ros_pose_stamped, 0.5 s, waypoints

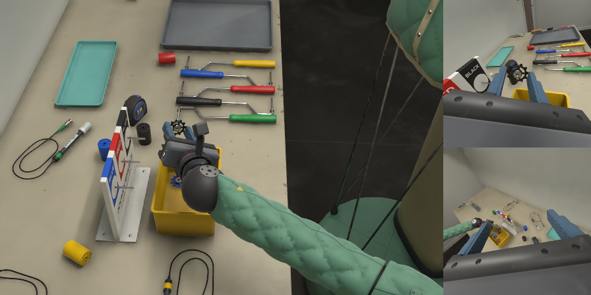R 622 -269 1368, 74 53 -40, 57 -82 -3, 110. L 705 63 982, 11 -98 -17, -89 -2 -45, 40. Camera 782 883 1762, -15 -69 -71, -98 21 0
right_pose: {position: {x: 0.6216, y: -0.2693, z: 1.3684}, orientation: {x: -0.800, y: -0.244, z: -0.519, w: 0.176}}
right_gripper: {position: 0.1100}
left_pose: {position: {x: 0.7051, y: 0.0626, z: 0.9822}, orientation: {x: 0.435, y: -0.630, z: 0.567, w: 0.304}}
left_gripper: {position: 0.0400}

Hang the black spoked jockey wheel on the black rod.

right_pose: {position: {x: 0.6217, y: -0.2694, z: 1.3683}, orientation: {x: -0.800, y: -0.244, z: -0.519, w: 0.176}}
left_pose: {position: {x: 0.7121, y: 0.0525, z: 0.9806}, orientation: {x: 0.553, y: -0.481, z: 0.606, w: 0.309}}
left_gripper: {position: 0.0302}
